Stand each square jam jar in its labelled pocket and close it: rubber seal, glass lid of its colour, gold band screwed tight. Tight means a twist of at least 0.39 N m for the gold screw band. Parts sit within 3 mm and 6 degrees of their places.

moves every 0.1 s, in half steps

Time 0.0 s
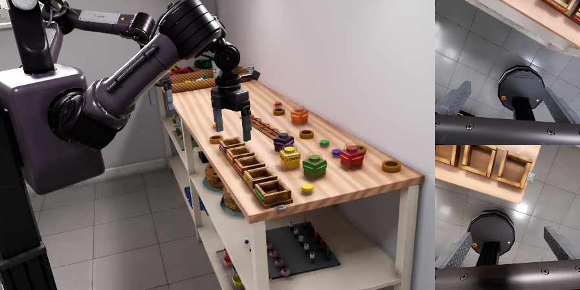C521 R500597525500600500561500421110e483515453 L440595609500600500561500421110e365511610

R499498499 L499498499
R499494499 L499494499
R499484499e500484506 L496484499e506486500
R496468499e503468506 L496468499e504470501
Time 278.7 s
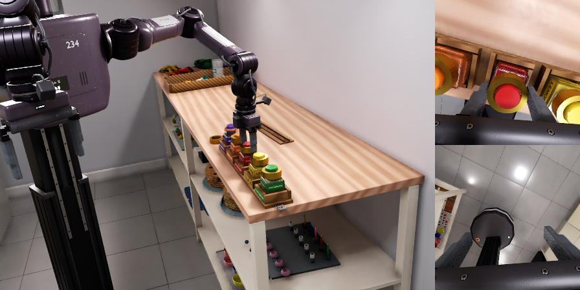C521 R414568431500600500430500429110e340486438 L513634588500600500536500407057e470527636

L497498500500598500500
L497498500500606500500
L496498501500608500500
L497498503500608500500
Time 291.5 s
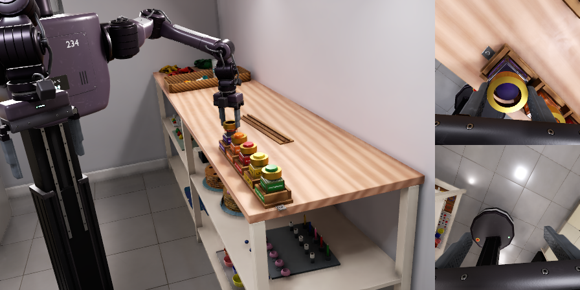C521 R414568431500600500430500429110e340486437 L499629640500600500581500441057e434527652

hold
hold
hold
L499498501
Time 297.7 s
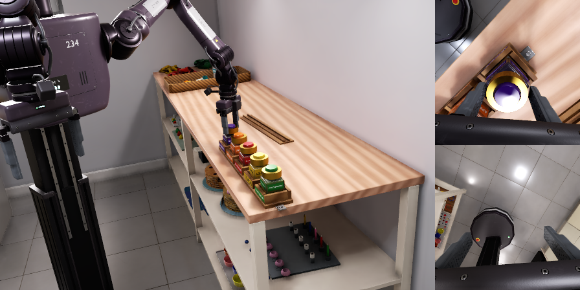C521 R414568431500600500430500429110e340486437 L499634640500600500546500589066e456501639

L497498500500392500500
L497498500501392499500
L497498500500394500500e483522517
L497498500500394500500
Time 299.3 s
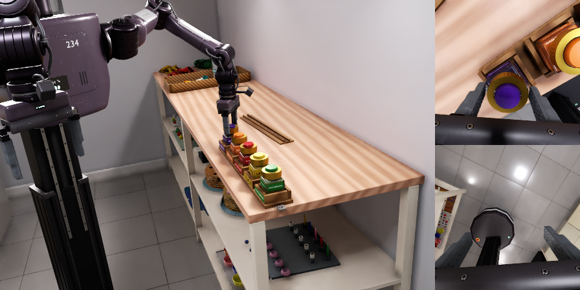C521 R414568431500600500430500429110e340486437 L499634640500600500468500405066e440518650

L497500500500398500500
L497498500500434500500
L497498500500476500500
hold
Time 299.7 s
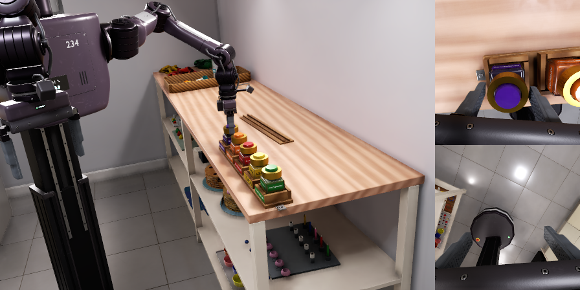C521 R414568431500600500430500429110e340486437 L499634640500600500508500400066e439521651

L497498500499500499460
L497498500499502499460
L497498500500502500460
hold
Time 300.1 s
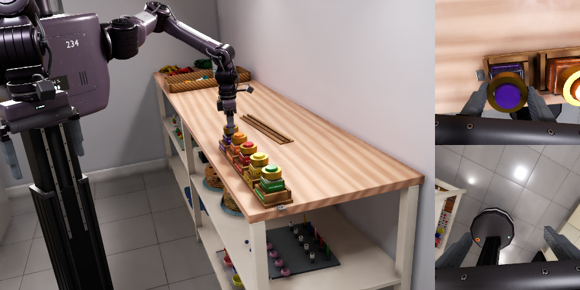C521 R414568431500600500430500429110e340486437 L499634640500600500507500400057e439521651

L497498500500500500460
L497498500500500500490
L497498500500504500490
L497498500500538500490e504498499
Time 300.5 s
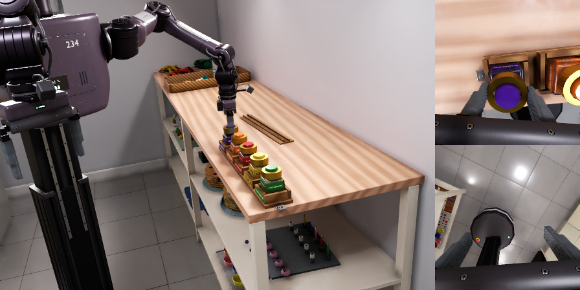C521 R414568431500600500430500429110e340486437 L499634640500600500502500400056e439521651

L497498500500578500500
L499500499500598500500
L500500500501602499500
L500500500501600499500e515482493
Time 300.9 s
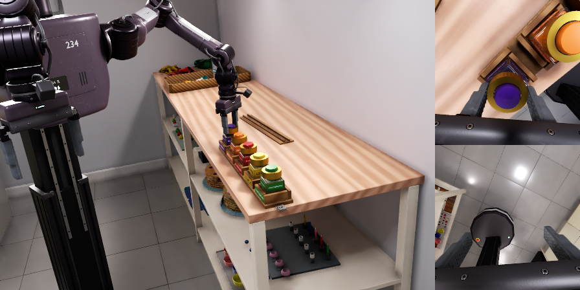C521 R414568431500600500430500429110e340486438 L499634640500600500435500424056e442516649

L500500500500600500500
L500500500500602500500
L499500501501602499500
L499500501501600499500e515482490
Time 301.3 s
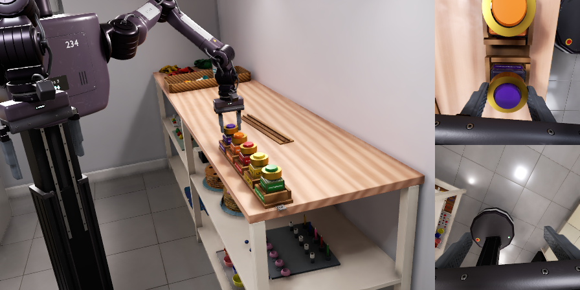C521 R414568431500600500430500429110e340486438 L499634640500600500400500491056e445512647

L499500501501600499500
L500500500501602499500
L500500500500602500500
L499500501500600500500e517486489
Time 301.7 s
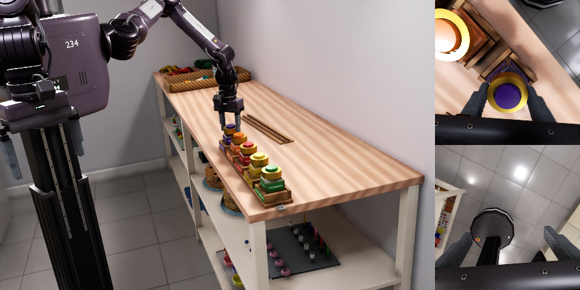C521 R414568431500600500430500429110e340486438 L499634640499600500422500563056e449507644

L499500501500600497500
L499500501500602497500
L500500500500602500500e514486489
L500500500500600500500
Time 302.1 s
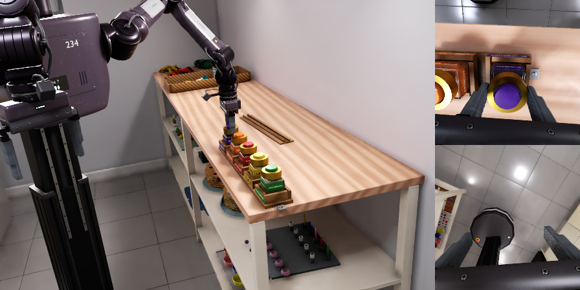C521 R414568431500600500430500429110e340486438 L499634640500600500488500599056e453504642

L500500500499600499500
L500500500499602499500
L500500500500602497500
L500500500499602499500e515490487
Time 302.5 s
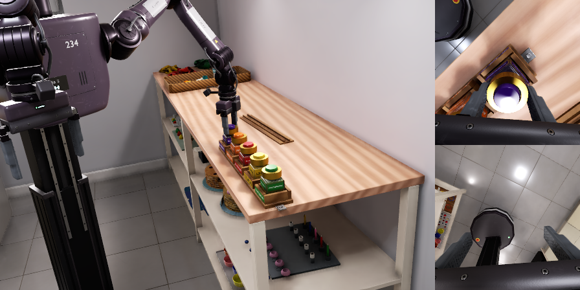C521 R414568431500600500430500429110e340486438 L499634640500600500558500581056e457501638

L500500500500604500500
L499500501500614500500
L497500503500616500490
L499500504501612499490
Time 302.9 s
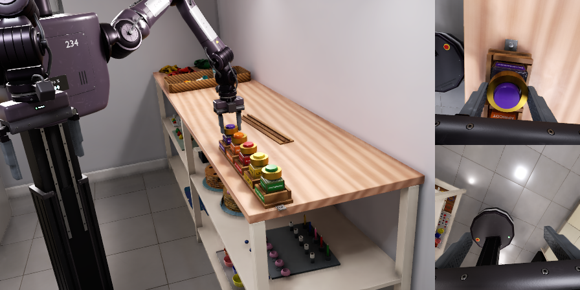C521 R414568431500600500430500429110e340486437 L499634640500600500598500519058e461499635

L499500501500608500490e515494484
L500500503500574500490
L500500500499536499490
hold
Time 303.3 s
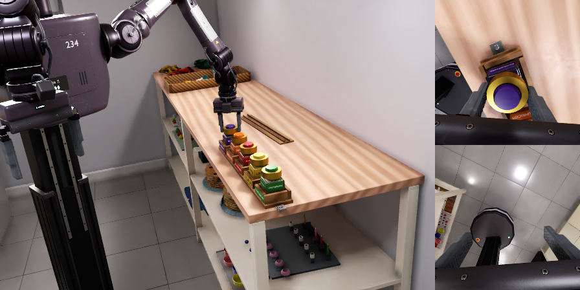C521 R414568431500600500430500429110e340486438 L499634640500600500598500480057e462498633

hold
hold
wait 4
L500500500500506500513
hold
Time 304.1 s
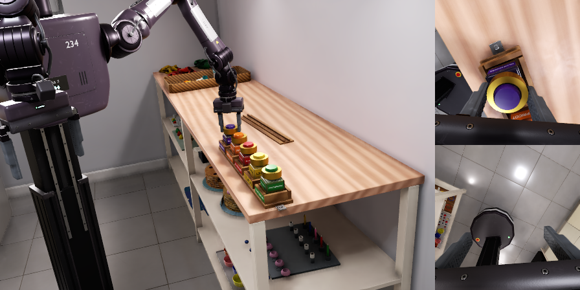C521 R414568431500600500430500429110e340486438 L499634640500600500598500479057e462498633

hold
hold
hold
hold
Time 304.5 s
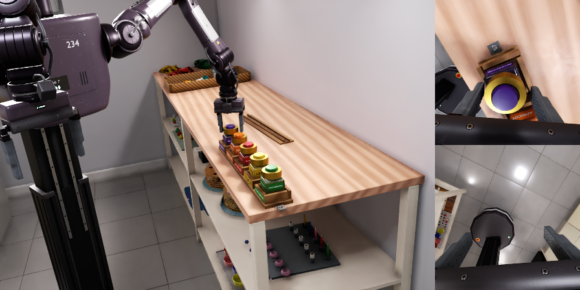C521 R414568431500600500430500429110e340486438 L499635640500600500597500477070e463498632

L494488500501500499500
L496472501
L497454500
L497442500
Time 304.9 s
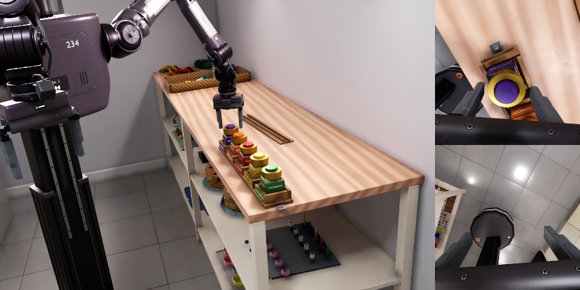C521 R414568431500600500430500429110e340486438 L499629640500600500597500477070e460493631

L494432497
L489420492
L480416486
L464422476e446444478
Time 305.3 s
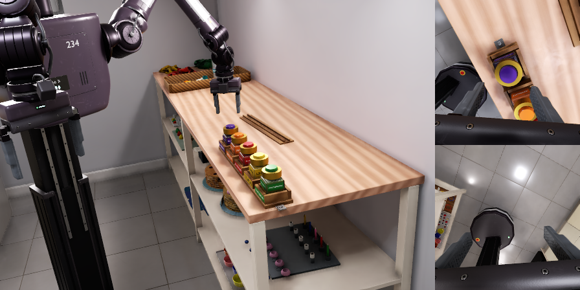C521 R414568431500600500430500429110e340486438 L497613638500600501597500477070e452481627

L459438468e445454479
L462460471
L467478476e463486500
L473486482e448512536
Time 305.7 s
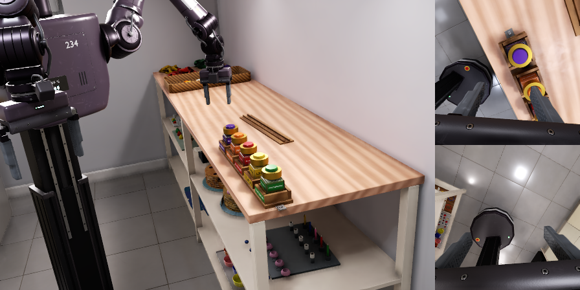C521 R414568431500600500430500429110e340486438 L489603632501600501597500477070e440473624

L483492489e459520539
hold
hold
hold
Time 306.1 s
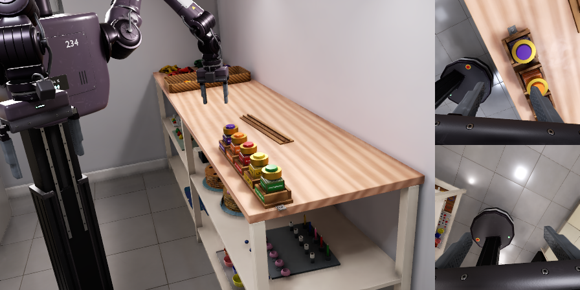C521 R414568431500600500430500429110e340486437 L487602631500600500597500477070e435476629

hold
hold
hold
L493498501
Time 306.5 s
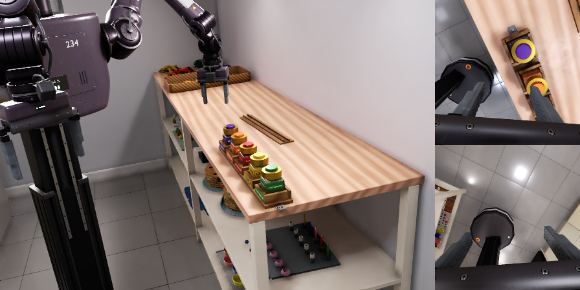C521 R414568431500600500430500429110e340486437 L487602630500600500597500477070e435476629

hold
hold
hold
hold
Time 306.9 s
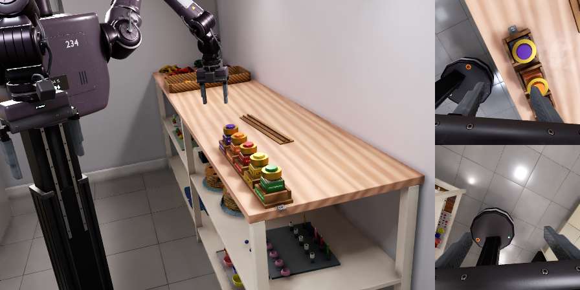C521 R414568431500600500430500429110e340486437 L487602630500600500597500477070e435476629

hold
hold
hold
hold
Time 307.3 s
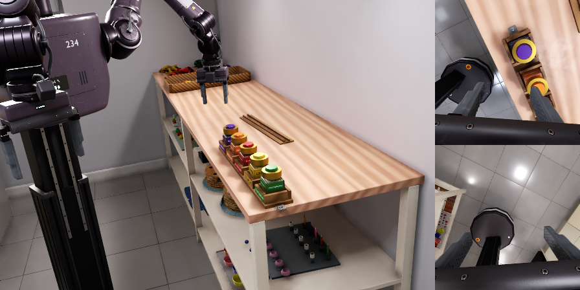C521 R414568431500600500430500429110e340486437 L487602630500600500597500477070e435476629

hold
hold
hold
hold
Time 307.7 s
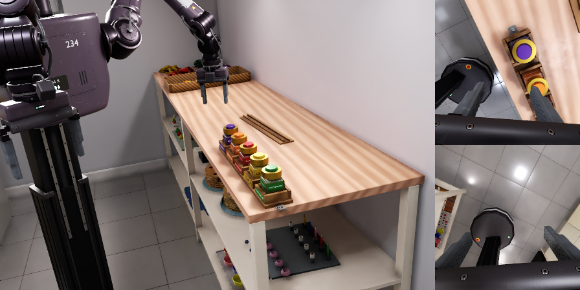C521 R414568431500600500430500429110e340486437 L487602630500600500597500477070e435476629

done
